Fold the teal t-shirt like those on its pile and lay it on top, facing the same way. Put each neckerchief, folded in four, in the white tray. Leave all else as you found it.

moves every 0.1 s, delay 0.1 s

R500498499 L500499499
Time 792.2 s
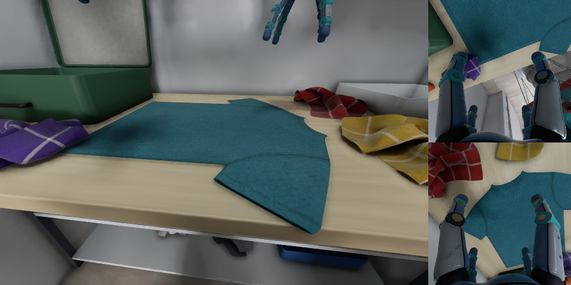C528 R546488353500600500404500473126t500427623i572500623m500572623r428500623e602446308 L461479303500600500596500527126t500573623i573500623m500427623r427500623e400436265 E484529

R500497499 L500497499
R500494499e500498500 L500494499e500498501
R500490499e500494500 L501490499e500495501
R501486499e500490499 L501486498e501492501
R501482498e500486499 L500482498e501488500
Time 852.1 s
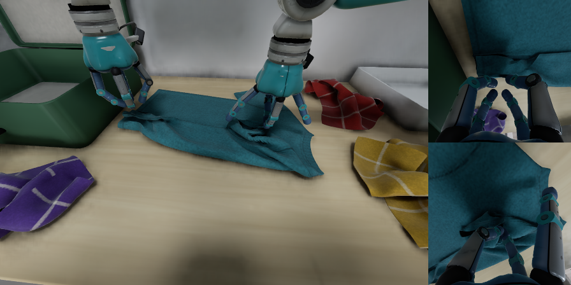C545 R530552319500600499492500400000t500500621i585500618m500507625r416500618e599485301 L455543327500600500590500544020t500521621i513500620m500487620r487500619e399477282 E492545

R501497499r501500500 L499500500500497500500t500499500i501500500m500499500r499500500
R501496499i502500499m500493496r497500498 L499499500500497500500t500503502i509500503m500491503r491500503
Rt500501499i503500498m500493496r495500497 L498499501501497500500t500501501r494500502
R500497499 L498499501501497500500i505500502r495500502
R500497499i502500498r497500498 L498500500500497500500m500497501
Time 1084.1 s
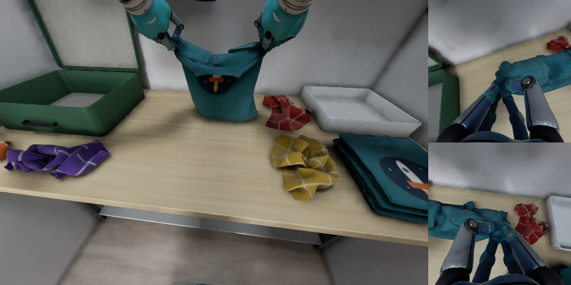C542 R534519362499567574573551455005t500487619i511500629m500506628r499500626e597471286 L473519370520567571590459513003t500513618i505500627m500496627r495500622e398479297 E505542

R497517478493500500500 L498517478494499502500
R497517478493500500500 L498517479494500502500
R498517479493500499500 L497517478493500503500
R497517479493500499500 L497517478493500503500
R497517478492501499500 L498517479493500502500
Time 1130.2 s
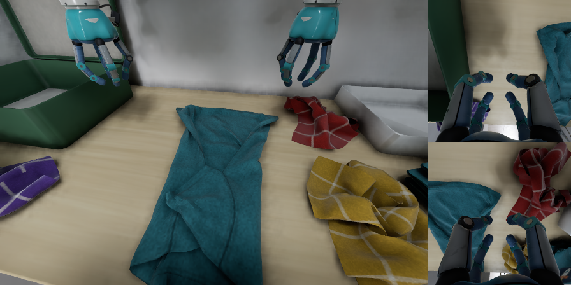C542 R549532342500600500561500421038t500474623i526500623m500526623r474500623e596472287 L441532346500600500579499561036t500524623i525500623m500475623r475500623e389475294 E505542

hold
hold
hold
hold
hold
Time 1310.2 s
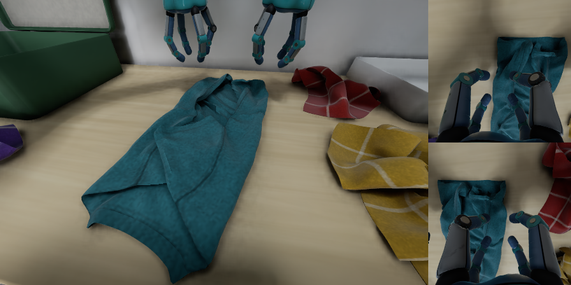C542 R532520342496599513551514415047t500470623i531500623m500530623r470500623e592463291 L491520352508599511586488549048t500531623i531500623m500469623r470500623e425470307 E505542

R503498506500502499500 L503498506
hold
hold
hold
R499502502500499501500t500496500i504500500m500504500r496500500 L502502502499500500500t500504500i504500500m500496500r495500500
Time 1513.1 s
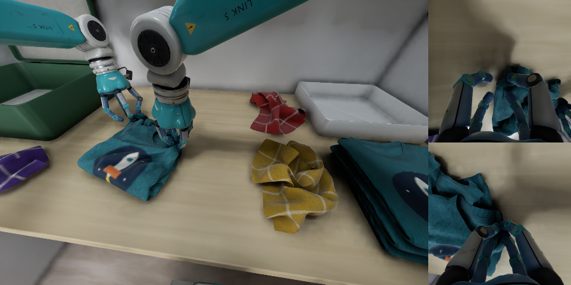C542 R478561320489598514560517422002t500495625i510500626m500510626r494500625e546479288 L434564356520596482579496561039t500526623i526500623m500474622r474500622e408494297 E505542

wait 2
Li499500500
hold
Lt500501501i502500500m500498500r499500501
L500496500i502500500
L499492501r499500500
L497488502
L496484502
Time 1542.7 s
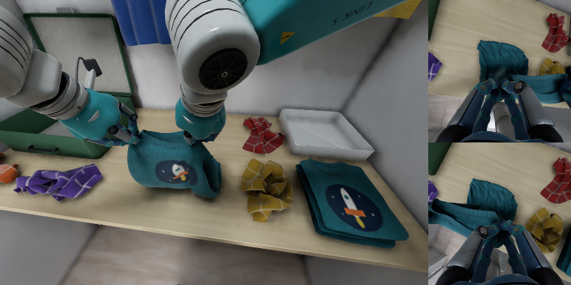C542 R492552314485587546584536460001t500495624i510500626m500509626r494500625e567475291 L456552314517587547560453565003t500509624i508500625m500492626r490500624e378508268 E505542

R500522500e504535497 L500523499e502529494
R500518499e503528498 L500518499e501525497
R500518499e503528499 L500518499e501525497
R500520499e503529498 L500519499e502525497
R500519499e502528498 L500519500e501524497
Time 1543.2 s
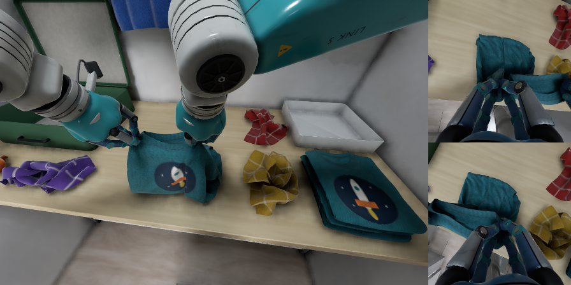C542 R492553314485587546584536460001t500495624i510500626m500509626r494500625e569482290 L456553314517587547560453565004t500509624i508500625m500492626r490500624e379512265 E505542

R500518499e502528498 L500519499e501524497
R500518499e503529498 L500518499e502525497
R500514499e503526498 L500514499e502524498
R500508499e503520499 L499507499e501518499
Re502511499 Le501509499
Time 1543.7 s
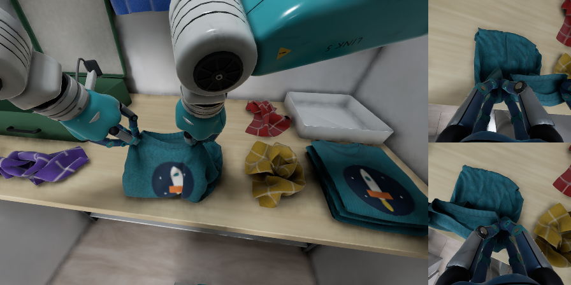C542 R492552314485587546584536460001t500495624i510500626m500509626r494500625e570487289 L456552314517587547560453565004t500509624i508500625m500492626r490500624e380514264 E505542

L500499500
hold
L500500499
hold
B499500500
B491500500
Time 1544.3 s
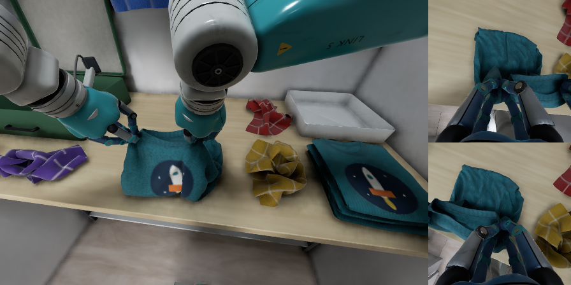C542 R492551314485587547584536460001t500495624i510500626m500509626r494500625e571489288 L456551314517587547560453565004t500509624i508500625m500492626r490500624e380515264 E505542

B477500500
B465500500
B458500500
B461500500
B471500500
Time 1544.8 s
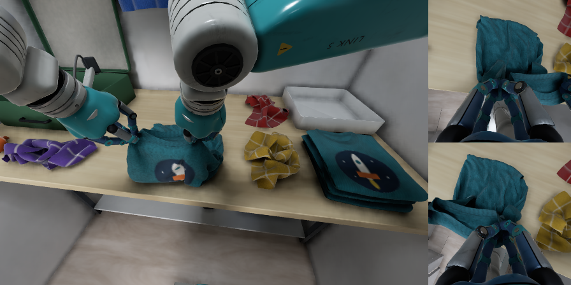C542 R492551314485587547584536460001t500495624i510500626m500509626r494500625e571489289 L456551314517587547560453564004t500509624i508500625m500492626r490500624e380516264 E505542

B485500500
hold
hold
hold
hold
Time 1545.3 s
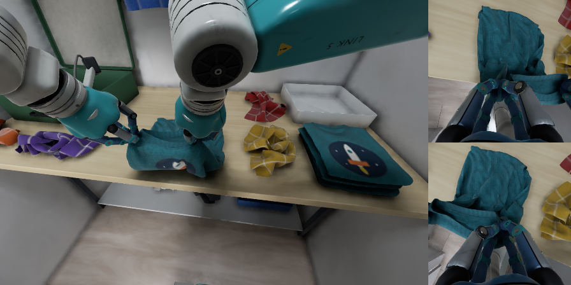C542 R492551314485587546584536460001t500495624i510500626m500509626r494500625e571489288 L456551314517587547560453565004t500509624i508500625m500492626r490500624e380515263 E505542

hold
hold
hold
R500500499 L500500499
R500506499e501513498 L500506499e501510498
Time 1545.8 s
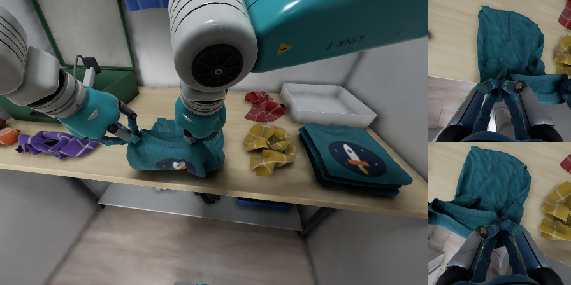C542 R492551314485587547584536460001t500495624i510500626m500509626r494500625e571489288 L456551314517587547560453565004t500509624i508500625m500492626r490500624e380515264 E505542

R500515499e502525497 L500515499e502521497
R500522499e501531497 L500522499e502526496
R500524499e501530497 L500524499e501525496
R500521499e501527498 L500521499e501523497
R500517499e501523499 L500518499e501522499
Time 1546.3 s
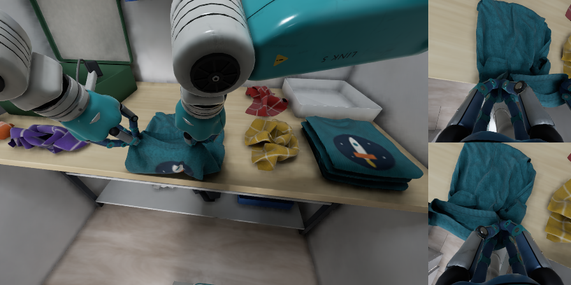C542 R492553314485587546584536460001t500495624i510500626m500509626r494500625e571493287 L456553314517587547560453565004t500509624i508500625m500492626r490500624e381518262 E505542

R500517499e501523499 L499517500e501522499
R500516499e501523500 L499515500e501522500
R500510499e501519500 L500510499e501518501
Re501509500 Le501508501
R501499500
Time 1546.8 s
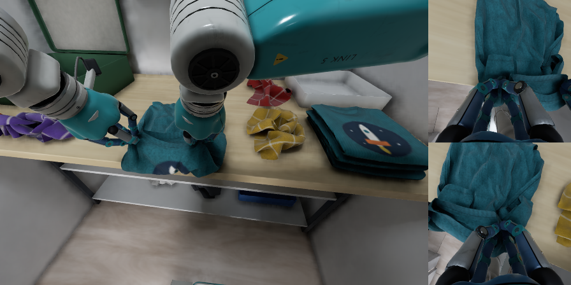C542 R492551314485587547584536460001t500495624i510500626m500509626r494500625e572495287 L456551314517587547560453565004t500509624i508500625m500492626r490500624e381518262 E505542

hold
hold
hold
R500500497499500500500 L500500497499500500500
R499501494497500500500 L499501495497500500500
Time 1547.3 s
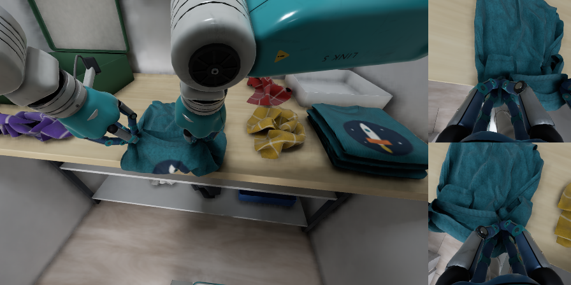C542 R492551314485587546584536460001t500495624i510500626m500509626r494500625e572495287 L456551314517587547560453565004t500509624i508500625m500492626r490500624e381518262 E505542

R498502492496501500500 L498502493495500500500
R498503490495501500500 L498503491494501500500
R498504489493501500500 L498504489494501500500
R498505488492501500500 L497504489493501500500
R498505487493501500500 L497505489492501500500
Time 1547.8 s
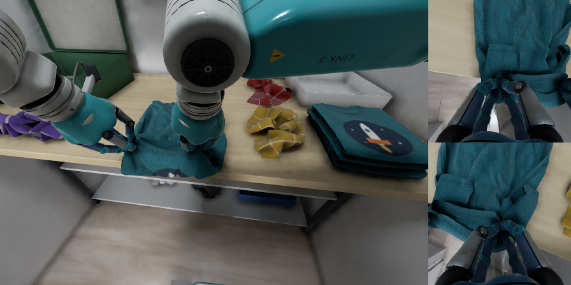C542 R491553309486592538583532455001t500495624i510500626m500509626r494500625e571496286 L455553309518591538561460568004t500509624i508500625m500492626r490500624e381518261 E505542

R498505487493501500500 L497506489492501500500
R499506488493501499500 L498506489493501500500
R499506488493501499500 L498506490493501500500
R499507488493501500500 L497506490494501500500
R499507488494501501500 L497507490494501500500
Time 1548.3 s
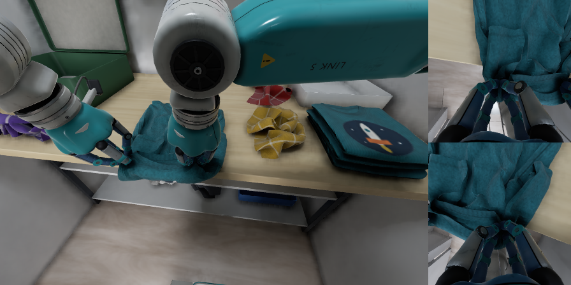C542 R490557303487596525583525449001t500495624i510500626m500509626r494500625e569499285 L454557304518595524563470572003t500509624i508500625m500492626r490500624e380518261 E505542

R498507488495501500500 L498508489495501500500
R498507489495501500500 L498508489495500501500
R499508489495501500500 L497507490495500501500
R500509489495501500500 L498508491495501500500
R500508490495501500500 L498508492495501500500
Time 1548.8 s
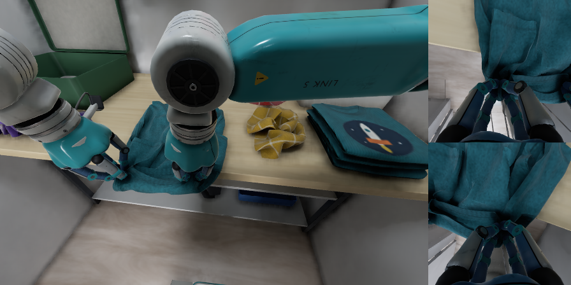C542 R489562296487598516581520445001t500495624i510500626m500509626r494500625e568503283 L453562298518597514564477573003t500509624i508500625m500492626r490500624e379519259 E505542

R499507492496501500500 L497507493495501500500
R499505493497500501500 L498505494
R500503495497500501500 L499503496498500500500
R500501497 L499501497
hold
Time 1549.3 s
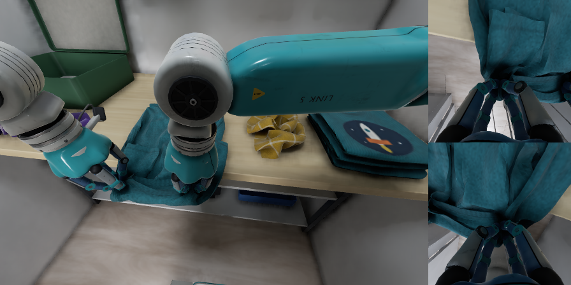C542 R489566293486599509581517443001t500495624i510500626m500509626r494500625e568506282 L452566295518598508565482574003t500509624i508500625m500492626r490500624e378519257 E505542

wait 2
Rt500530476m500456458r538500462 Li461500461m500541460
Rt500522483i466500471m500465471r529500474 L500499500t500478483i470500472m500532472r530500475
Rt500498496i491500490m500491489r505500491 Lt500498495i494500491m500507491r507500492
Rt500486498i513500497m500514496r483500498 Lt500515499i515500497m500485497r487500499
Rt500481500i517500498m500518497r479500499 Lt500518500i519500499m500481498r483500500
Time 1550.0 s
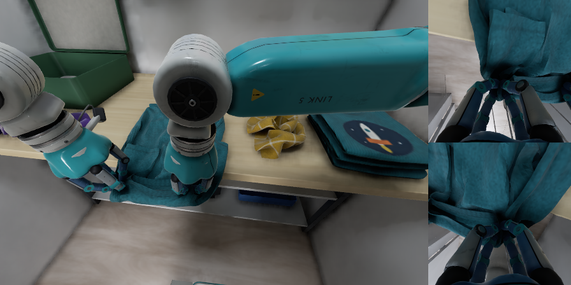C542 R489566293486599509581517443004t500493622i511500624m500511625r492500623e568506282 L452566295518598508565482574006t500510622i510500623m500490624r488500622e378519257 E505542

Rt500477501i519500500m500519499r478500501 Lt500519501i520500500m500480499r483500501
Rt500488501i511500501m500511501r488500501 Lt500509501i511500501m500489501r490500501
Rt500497500i504500500m500503500r497500500 Lt500501500i503500500m500497500r497500500
Ri499500500r501500500 Lt500498500i500500501m500501501
Ri499500500m500499500 Lr501500500
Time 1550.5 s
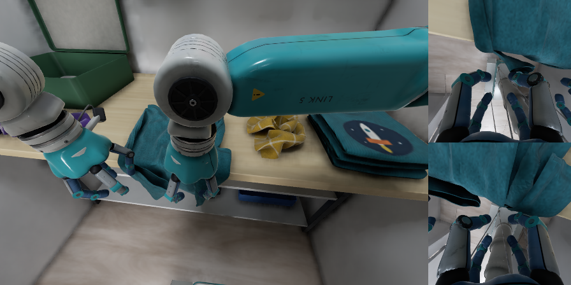C542 R489566293486599509581517443042t500472623i528500623m500528623r472500623e568506282 L452566295518598508565482574042t500528623i528500623m500472623r472500623e378519257 E505542

Li499500500
hold
hold
hold
R500493499t500498500i502500500m500501500r498500500 L500493499t500502500i502500500m500498500r499500500
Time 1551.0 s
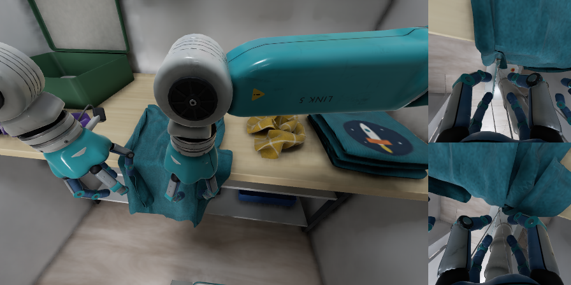C542 R489566293486599509581517443041t500473623i527500623m500527623r473500623e568506282 L452566295518598508565482574040t500527623i527500623m500473623r473500623e378519257 E505542

R501487499 L500487499
R501481499 L499480500
R502476499 L498476500r499500500
R504473500502502499500 L496473500502501501500
R506472501504505499500 L495472502504502502500
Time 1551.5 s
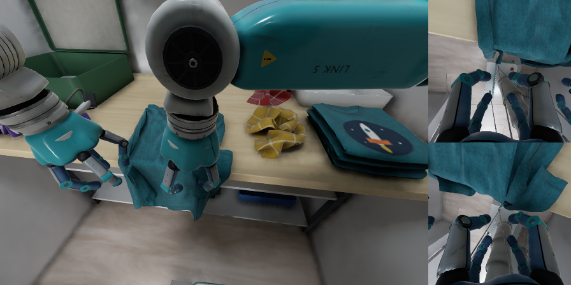C542 R489557293486599510580517443043t500471623i529500623m500528623r471500623e569502283 L451557295518598508565482574044t500529623i529500623m500471623r472500623e377516259 E505542

R507472503506507499500 L494472505506504502500
R510474507507508499500 L492473509508504503500
R514474511508509499500 L491474513509504503500
R516475513508510499500 L490475517510505503500
R517476515507510498500 L489476519509505503500
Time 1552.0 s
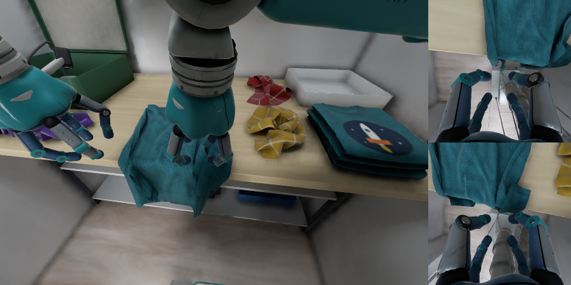C542 R495543297491597524572523434044t500471623i529500623m500528623r471500623e572495287 L447543300514597521571475566044t500529623i529500623m500471623r471500623e374509264 E505542

R516476516507509498500 L489477520509504503500
R516477516508509499500 L490477520509504503500
R516479516508508499500 L492478520509504503500
R515480516506505499500 L494479520508502501500
R513480516506502500500 L494480521506501499500
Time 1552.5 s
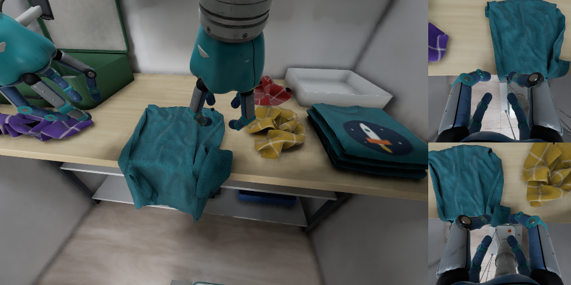C542 R505531306498592538561531427044t500471623i529500623m500528623r471500623e578488289 L442531312512593536577469555044t500529623i529500623m500471623r471500623e371500267 E505542

R513480517506500500500 L495481523505500498500
R513481518506500500500 L496482523505500498500
R511484517505500500500 L497483522505500499500
R510486515504500500500 L497485520505500499500
R508489512503500500500 L498489516504500499500
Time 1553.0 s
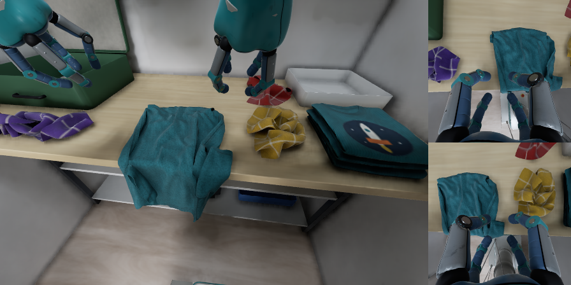C542 R511521316498588547560539430044t500471623i529500623m500528623r471500623e584481289 L440521325514588545577462551044t500529623i529500623m500471623r471500623e370495269 E505542

R505492508503500500500 L499492512503500499500
R503495504 L500495506
hold
hold
hold
hold
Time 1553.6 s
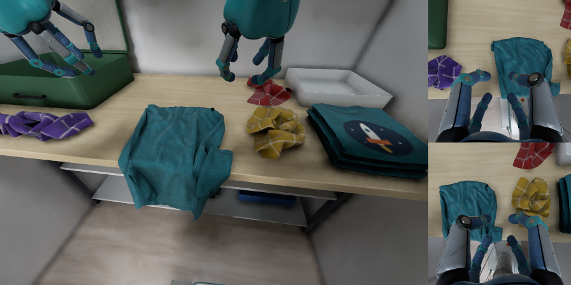C542 R514519320498587550560541431044t500471623i529500623m500528623r471500623e587479289 L439519330515587547576459550044t500529623i529500623m500471623r471500623e371494271 E505542

hold
L500500498
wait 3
B499500503
B499500510
R499499498 B500500522
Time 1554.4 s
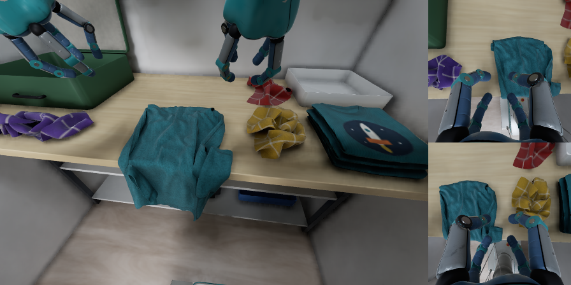C542 R514519320498587550560541431044t500471623i529500623m500528623r471500623e587479289 L439519329515587547576459550044t500529623i529500623m500471623r471500623e371494270 E505542

L499498498 B500501534
B500502544
R499499500500499500500 L499499499 B500503553
L499499500500499500500 B500504560
B500506567
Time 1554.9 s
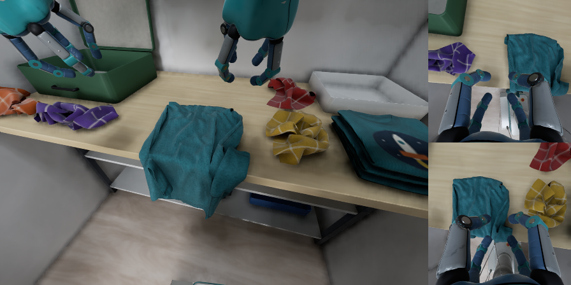C542 R513519320498587550561541432044t500471623i529500623m500528623r471500623e587479289 L439519329515587547576459550044t500529623i529500623m500471623r471500623e370494270 E505542

L499499499 B501508570
B501511573
R499499500 B501513573
B501516574
B501518572
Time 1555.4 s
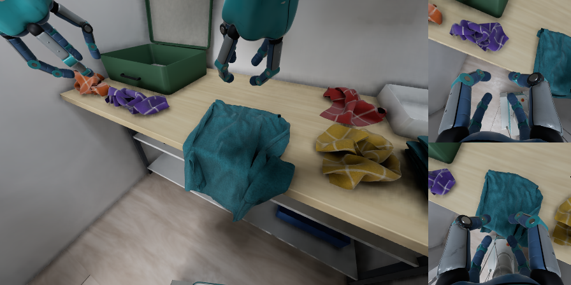C542 R513519320498587550561541432044t500471623i529500623m500528623r471500623e587479289 L439519329515587548576459551044t500529623i529500623m500471623r471500623e370494270 E505542

B503521571
B504523564
B504526550
B504528540
R501498499 B503529531
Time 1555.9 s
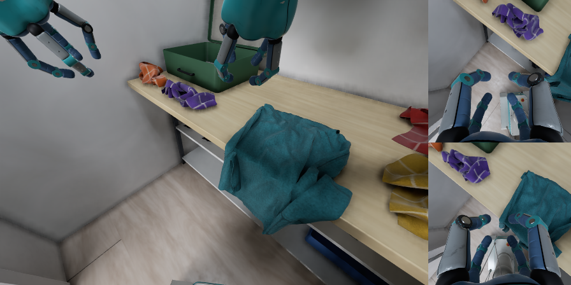C542 R513519320498587550561541432044t500471623i529500623m500528623r471500623e587479289 L439519329515587548576459551044t500529623i529500623m500471623r471500623e370494270 E505542

L500499501 B502531520
B501532517
R500498498 B502533507
B509533503
B522533497
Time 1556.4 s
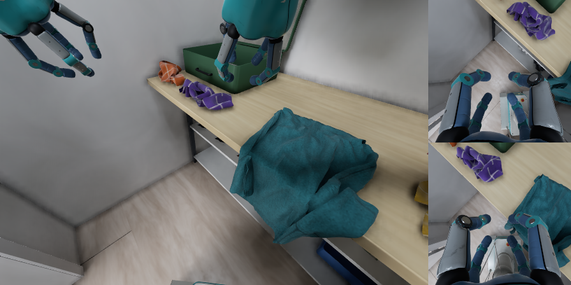C542 R513519320498587550561541432044t500471623i529500623m500528623r471500623e587479289 L439519329515587548576459551044t500529623i529500623m500471623r471500623e370494271 E505542

L500501503500501500500 B536533485
R502501504 L502501505 B547531480
R502500502500501500500 B553530479
B555529478
R499498498500500500500 B553528477
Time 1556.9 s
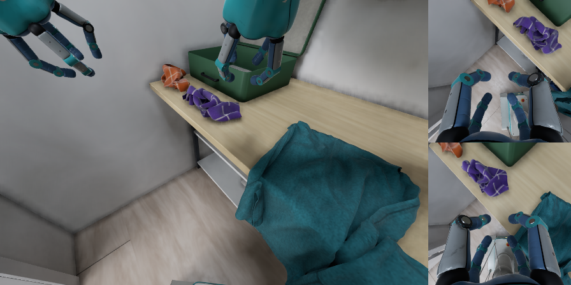C542 R513519319498587550560541432044t500471623i529500623m500528623r471500623e587479289 L439519329515587548576459550044t500529623i529500623m500471623r471500623e370494270 E505542

B546528477
B534527476
R500498497 B520527476
B509527473
B503527466
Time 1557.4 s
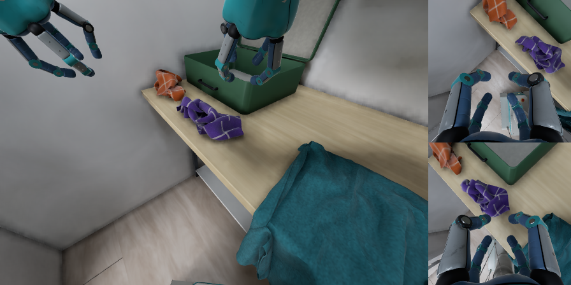C542 R513519319498587550560541431044t500471623i529500623m500528623r471500623e587479288 L439519329515587547576459550044t500529623i529500623m500471623r471500623e370494269 E505542

L502499500 B502526468
B504525466
L499499500 B505524452
R501498498 B505523438
L502498500 B506521433
